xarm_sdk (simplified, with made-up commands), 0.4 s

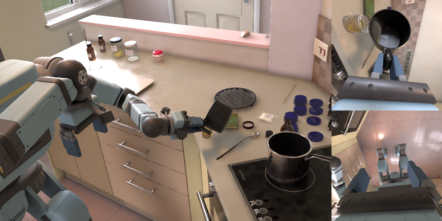R 432 22 342, 0 0 -100, 0 -100 0, 94. L 515 473 113, 67 70 -25, 35 0 94, 19. Camera 994 -487 833, -46 72 -52, 87 47 -11
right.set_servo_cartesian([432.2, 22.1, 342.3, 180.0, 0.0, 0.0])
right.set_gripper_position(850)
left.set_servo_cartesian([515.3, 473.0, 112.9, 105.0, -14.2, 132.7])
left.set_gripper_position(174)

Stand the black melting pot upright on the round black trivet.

right.set_servo_cartesian([432.1, 21.8, 342.4, 180.0, 0.0, 0.0])
left.set_servo_cartesian([531.7, 472.7, 117.0, 115.4, -23.5, 129.4])
left.set_gripper_position(0)
